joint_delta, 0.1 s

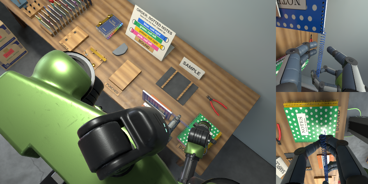R joints -20 -21 115 -16 -56 -154, 380 -140 143, 0 0 -100, -100 2 0, 0, tips 0 -1 142, 12 1 145, -12 0 145. L joints -76 -8 64 -120 -94 -52, 373 -17 165, 97 -2 -23, 23 0 97, 26, tips 0 22 146, 12 -21 146, -12 -21 147. Torso joints 826. Base. Camera 33 -53 1336, 26 23 -94, 65 -76 -1

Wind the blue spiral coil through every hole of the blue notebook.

R499500500499500501500t500515490i500486492m500486492 L504527430465452536501t500500500i500501500m500500500 B500500500
